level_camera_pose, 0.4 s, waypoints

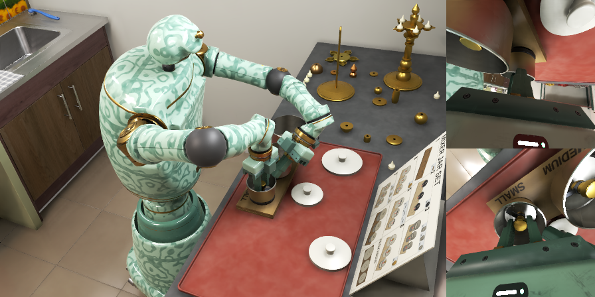R 30 983 1009, -1 100 -1, 68 1 73, 26. L 77 961 1032, -63 72 -31, 44 0 -90, 0. Base. Camera 1061, -6 63 77, 100 9 0
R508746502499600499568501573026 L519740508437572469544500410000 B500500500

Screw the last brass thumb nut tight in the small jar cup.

R508747502499600499596501526000 L519741508437572470543500410000
